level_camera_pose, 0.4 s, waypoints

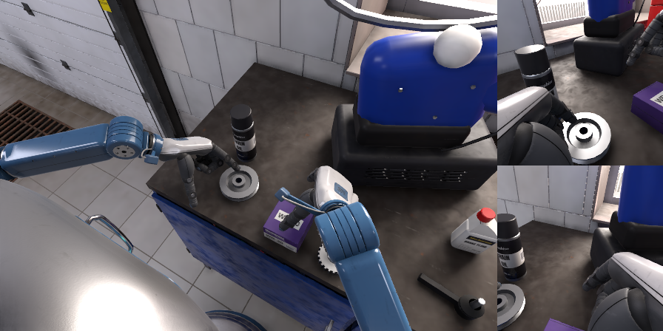R 69 685 379, -39 89 25, 52 -1 85, 93, tips 21 -11 176, 22 144 177, 9 62 106, -14 57 94, -30 55 85. L -162 741 476, 33 88 -34, -73 1 -69, 100, tips 21 16 175, 21 -148 176, 9 -62 106, -14 -57 94, -31 -55 85. Camera 1673, -7 81 58, 100 9 0
R517671345461589525552499585093t500500500i500500500m500500500r500500500l500500500 L460685369533588466427501431100t500500500i500500500m500500500r500500500l500500500

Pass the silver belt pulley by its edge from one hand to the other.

Rl501500500 L461685369536588469434501425100i501500500m501500500r500500501l501500500
